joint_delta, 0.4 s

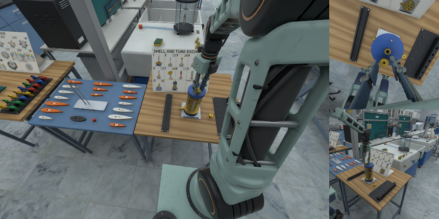R joints -21 17 -21 107 7 57 -38, 476 23 247, 0 0 -100, 57 -82 0, 34. Torso joints 378. Base. Camera -7 144 704, 58 7 -81, 12 -99 0

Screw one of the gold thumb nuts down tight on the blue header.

R556494565500479498011500
